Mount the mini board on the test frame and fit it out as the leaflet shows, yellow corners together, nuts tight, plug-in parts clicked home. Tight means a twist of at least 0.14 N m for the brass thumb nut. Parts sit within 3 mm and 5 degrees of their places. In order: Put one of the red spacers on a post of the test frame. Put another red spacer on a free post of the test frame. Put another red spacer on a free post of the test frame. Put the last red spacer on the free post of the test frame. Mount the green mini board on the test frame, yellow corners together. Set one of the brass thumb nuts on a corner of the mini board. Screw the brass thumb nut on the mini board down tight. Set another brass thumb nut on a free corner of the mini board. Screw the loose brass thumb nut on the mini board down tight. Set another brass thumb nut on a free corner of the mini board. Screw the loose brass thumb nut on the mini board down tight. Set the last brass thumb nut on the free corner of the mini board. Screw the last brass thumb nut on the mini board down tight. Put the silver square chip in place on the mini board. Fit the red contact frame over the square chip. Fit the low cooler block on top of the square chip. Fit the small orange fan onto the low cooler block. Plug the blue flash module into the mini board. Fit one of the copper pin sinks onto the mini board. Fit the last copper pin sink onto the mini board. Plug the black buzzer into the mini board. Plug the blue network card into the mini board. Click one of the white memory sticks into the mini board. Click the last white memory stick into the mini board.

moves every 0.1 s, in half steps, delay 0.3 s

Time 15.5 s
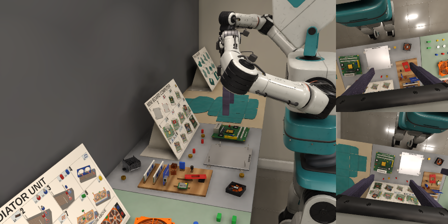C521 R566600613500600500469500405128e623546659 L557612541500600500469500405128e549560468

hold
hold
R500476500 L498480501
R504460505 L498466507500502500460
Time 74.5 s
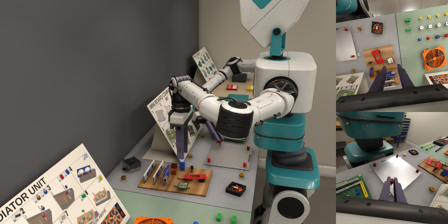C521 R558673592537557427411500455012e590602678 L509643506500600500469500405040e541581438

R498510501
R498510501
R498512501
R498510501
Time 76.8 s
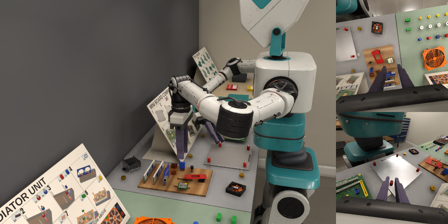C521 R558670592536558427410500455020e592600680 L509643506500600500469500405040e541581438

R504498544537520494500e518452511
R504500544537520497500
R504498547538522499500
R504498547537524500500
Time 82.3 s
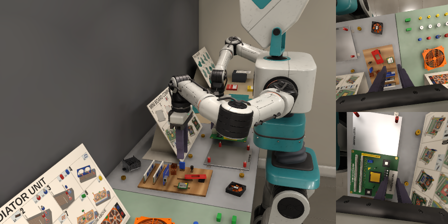C521 R554665606500600501406499533027e581573671 L509643506500600500469500405040e541581438

R491500465
R496500483499500498500
hold
hold
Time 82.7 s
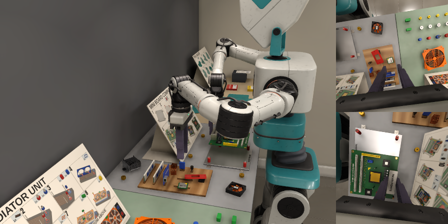C521 R552665593500600500405500531027e571573662 L509643506500600500469500405040e541581438

hold
hold
hold
hold
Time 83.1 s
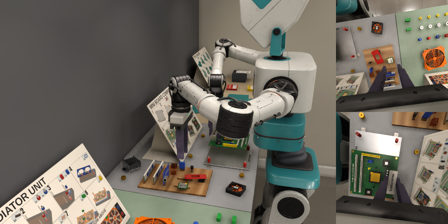C521 R551665593500600500405500531027e570573661 L509643506500600500469500405040e541581438

R496498480
R492500460
R488500450
R488500447
R488502447500498500500
R489506454
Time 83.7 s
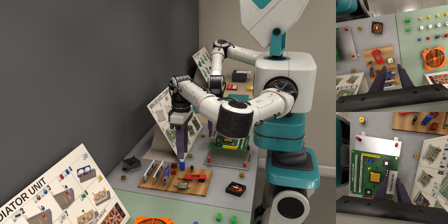C521 R550665586500600500405500531027e565574655 L509643506500600500469500405040e541581438

R492512470
R497514487
R500510497
hold
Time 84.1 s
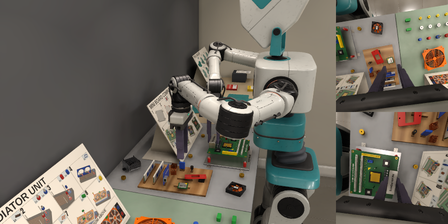C521 R548667576500600501405500531027e560576646 L509643506500600500469500405040e541581438

hold
R500498500
hold
R500500500
R500504500
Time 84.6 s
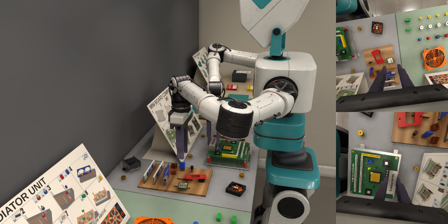C521 R547669576500600501405500531027e559577645 L509643506500600500469500405040e541581438

R500508500
R500508500
R500508500
R500508500
R500508500
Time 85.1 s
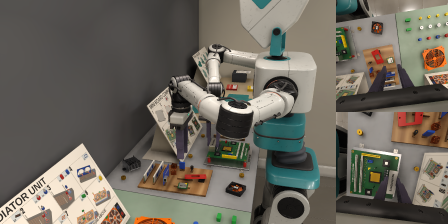C521 R547670576500600501405500531027e559578645 L509643506500600500469500405040e541581438

R500506500
R500504500
R500498500
hold
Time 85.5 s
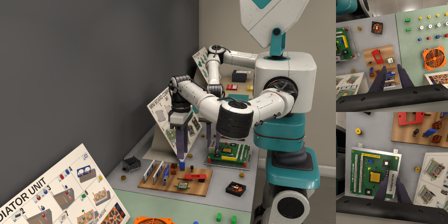C521 R547672576500600500405500531028e559579645 L510643506500600500469500405040e541581438

hold
hold
hold
hold
R500498500500500500510
R500500500500500500507
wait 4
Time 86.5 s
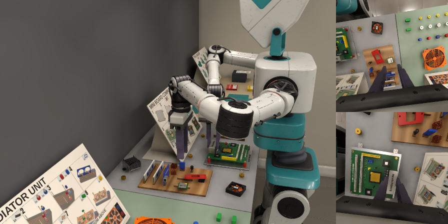C521 R547672576500600500405500531027e559579645 L509643506500600500469500405040e541581438

hold
hold
R502478499
R501454504500496500504
R497448527500482500500
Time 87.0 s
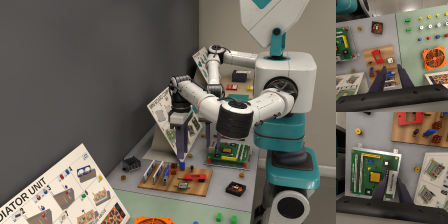C521 R547672576500600500405500531034e559579645 L509643506500600500469500405040e541581438

R493458551500466500500
R491482569500442500500
R490502580500422500500
R490512583500414500500
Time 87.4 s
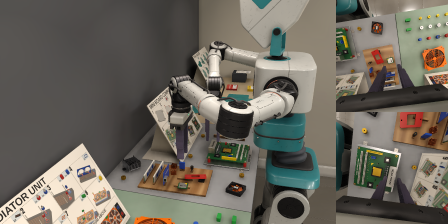C521 R547662581500600500402500517038e563574652 L509643506500600500469500405040e541581438

R490514583502412499500e547506554
R488514584502412499500
R487512583500414500500
R488512581501414502500
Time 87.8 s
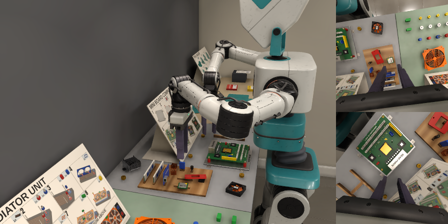C521 R544664599500600500410500456038e574576666 L510643506500600500469500405040e541581438

R490514577503420500500
R492520565502442499500
R494528548500464500500
R495532528501482502500e508508506
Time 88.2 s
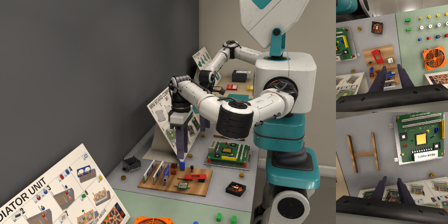C521 R542666617500600500454499411038e585579676 L510643506500600500469500405040e541581438

R499528511
R498516501
R500506500
hold
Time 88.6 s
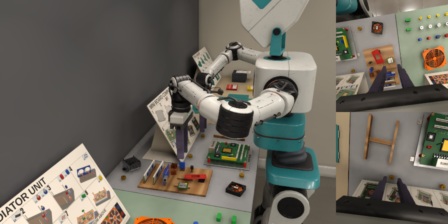C521 R541673624500600500469500405038e588581678 L509643506500600500469500405040e541581438

hold
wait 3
R500516500
R500530500
R500534500
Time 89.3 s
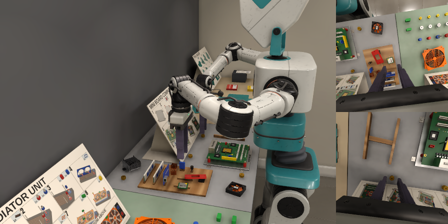C521 R541673624500600500469500405038e588582678 L509643506500600500469500405040e541581438

R498528501
R500518500
hold
R500500500
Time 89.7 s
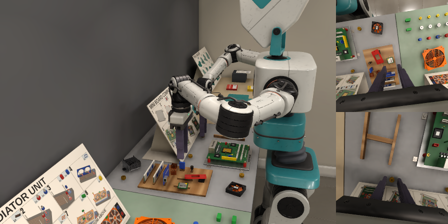C521 R541679624500600500469500405038e586585677 L509643506500600500469500405040e541581438

hold
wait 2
R500498500500502497462
hold
R499500498500500500500
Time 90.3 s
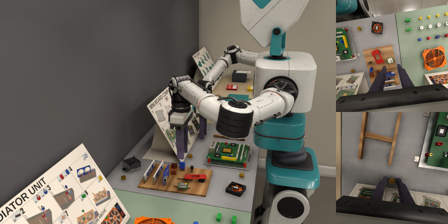C521 R541681624500600500469500405038e586586677 L509643506500600500469500405040e541581438

hold
R500500500
hold
hold
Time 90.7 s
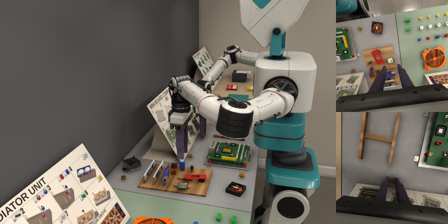C521 R540681624500600500469500405019e586585677 L509643506500600500469500405040e541581438

hold
R500480500
R502458499500498500500
R510446484500490500500
R521444463500478500500
R528458444502452499500
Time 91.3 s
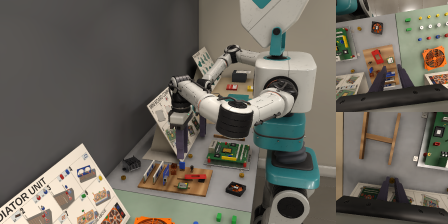C521 R541676624500600500469500405019e587583678 L509643506500600500469500405040e541581438

R535476433502430499500e469480476
R536484429500422500500e465482472
R539484429499422498500e464488470
R538484430499426498500e461488465
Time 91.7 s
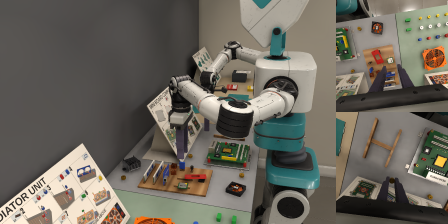C521 R547667613500600501503501400019e583578675 L510643506500600500469500405040e541581438

R534488436499432498500
R528500447499452498500
R521516460500474500500
R512524477500488500500
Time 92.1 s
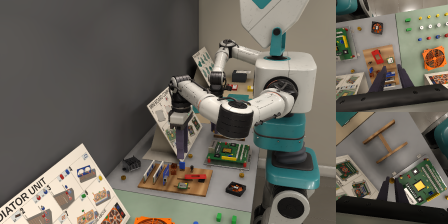C521 R555664598500600501557501418019e575576667 L510643506500600500469500405040e541581438

R505524490
R502514499
hold
hold
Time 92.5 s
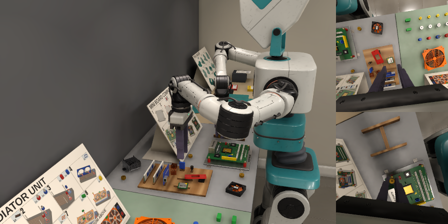C521 R558668592501600501567500426019e570578662 L509643506500600500469500405040e541581438

R498500501
hold
hold
hold
hold
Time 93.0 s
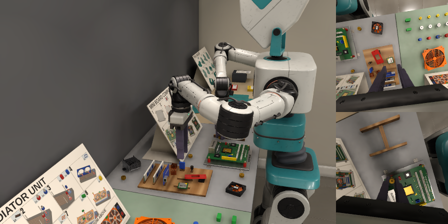C521 R558668592500600501567500426019e570579662 L509643506500600500469500405040e541581438

R500502500
R498506501
R498508501
R500510500
R500510500
R500510500
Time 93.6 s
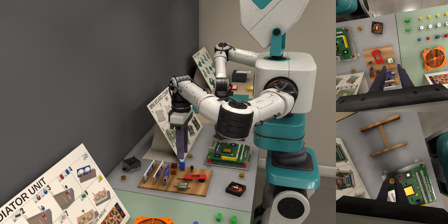C521 R558669593500600501567500426019e570579663 L509643506500600500469500405040e541581438

R500510500
R500510500
R500510500
R498510501
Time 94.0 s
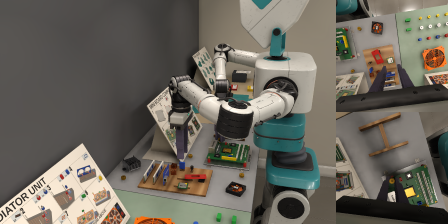C521 R558672593501600501567500426019e570581662 L509643506500600500469500405040e541581438

R498500501500500500500
hold
hold
hold
hold
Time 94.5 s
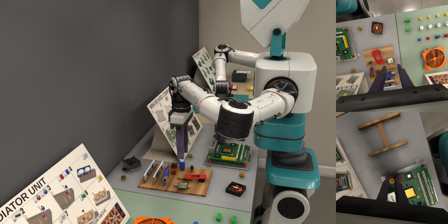C521 R558673592501600500567500425019e570581662 L509643506500600500469500405040e541581438

hold
R498500501500500500510
R498500501500500500508
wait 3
R500496500500500503500
